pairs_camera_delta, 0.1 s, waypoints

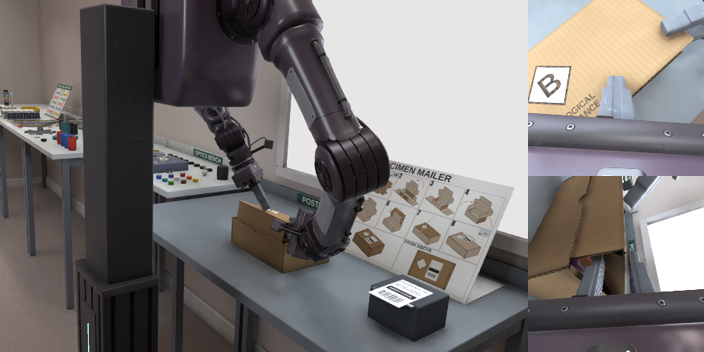R 72 132 1229, -25 -7 97, 29 -96 1, 28. L 5 80 1305, 47 88 5, -17 15 -97, 0. Base. Camera 505, 6 -97 -22

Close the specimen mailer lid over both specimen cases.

R: position x=+13 y=+5 z=-56 rotation rx=-0.4 ry=-0.5 rz=+0.4 grip=-1 | L: position x=-1 y=+1 z=+0 rotation rx=+0.1 ry=+0.0 rz=+0.2 | base forward=+0 left=+0 turn_left=+0.0
